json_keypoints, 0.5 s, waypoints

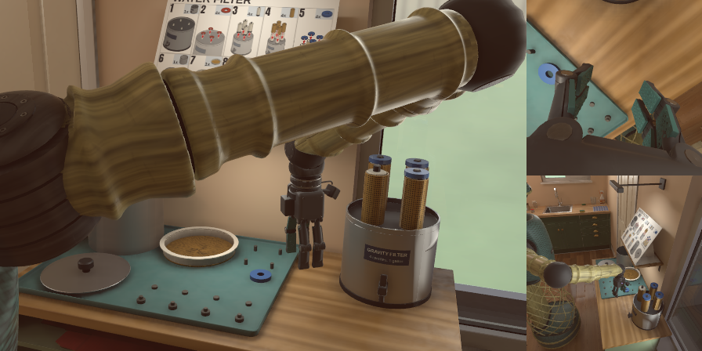R 733 -308 134, 2 -3 -100, -80 -60 0, 69. Base. Camera -293 -593 631, 89 33 -30, 36 -93 3
{"arm": {"points": [730.4, -304.6, 253.7, 768.2, -281.1, 133.7, 697.0, -334.5, 133.9]}, "base": [0.0, 0.0, 0.000]}

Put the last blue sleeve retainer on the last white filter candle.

{"arm": {"points": [769.3, -225.1, 198.2, 803.5, -196.5, 78.2, 735.7, -254.2, 78.2]}}
